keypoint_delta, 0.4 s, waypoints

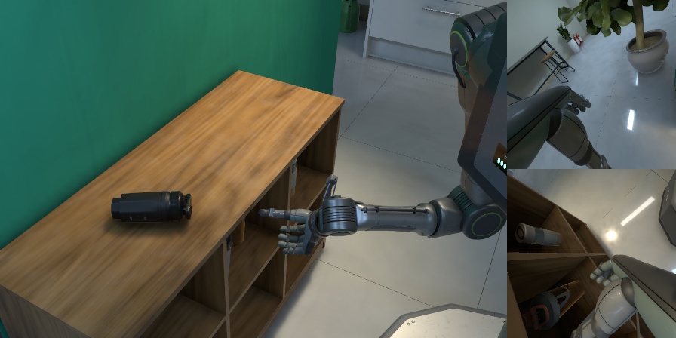R 58 935 997, -85 30 43, 45 84 30, 104, tips 18 -5 148, 25 116 149, 5 117 149, -15 118 145, -33 117 125. L -82 652 213, 0 100 0, 97 0 26, 114, tips 18 13 147, 25 -124 148, 5 -125 149, -15 -125 145, -33 -123 122. Camera 1451, 0 61 79, 100 0 0

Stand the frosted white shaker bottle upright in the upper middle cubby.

R523452473509532532512533458t500501500i500500500m500500500r500500500l500500500 L500500500500500500500500500
